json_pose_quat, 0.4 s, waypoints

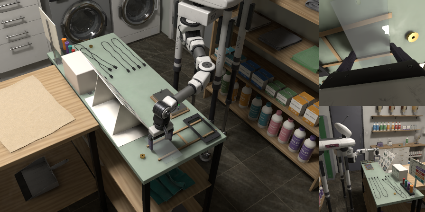R 849 253 27, -1 -1 -100, 95 -32 0, 99. Base. Camera 1744 911 1287, -59 -44 -68, -61 79 2
{"arm": {"position": [0.849, 0.253, 0.027], "rotation": [0.003, 0.812, 0.584, -0.005], "gripper": 0.099}, "base": [0.000, 0.000, 0.000]}

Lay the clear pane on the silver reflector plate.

{"arm": {"position": [0.800, 0.255, 0.070], "gripper": 0.089}}
